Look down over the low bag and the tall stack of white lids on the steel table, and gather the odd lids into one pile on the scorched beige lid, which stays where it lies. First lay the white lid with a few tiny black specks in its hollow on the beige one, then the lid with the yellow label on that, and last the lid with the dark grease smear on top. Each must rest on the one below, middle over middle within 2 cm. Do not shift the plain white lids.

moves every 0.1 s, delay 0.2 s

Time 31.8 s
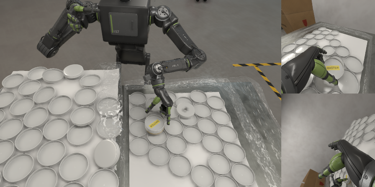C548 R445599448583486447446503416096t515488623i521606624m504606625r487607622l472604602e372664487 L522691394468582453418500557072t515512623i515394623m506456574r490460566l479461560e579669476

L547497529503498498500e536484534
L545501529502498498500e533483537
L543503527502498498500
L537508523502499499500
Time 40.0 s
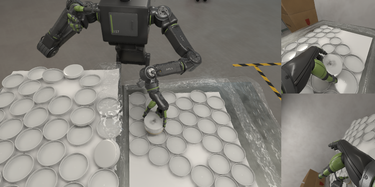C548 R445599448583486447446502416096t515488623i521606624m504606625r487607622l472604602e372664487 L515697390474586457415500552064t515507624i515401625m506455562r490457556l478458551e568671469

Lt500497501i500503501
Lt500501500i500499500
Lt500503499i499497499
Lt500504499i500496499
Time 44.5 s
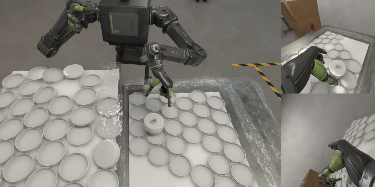C548 R445599448583486447446503416096t515488623i521606624m504606625r487607622l472604602e372664487 L518672401474586457415500552072t515512622i515394624m506457574r490460566l478461560e572661468

hold
hold
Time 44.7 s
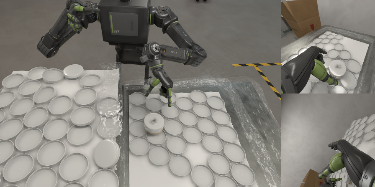C548 R445599448583486447446502416096t515488623i521606624m504606625r487607622l472604602e372664487 L519672401474586457415500552072t515512622i515394624m506457574r490460566l478461560e572661468

hold
hold
hold
hold
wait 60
done
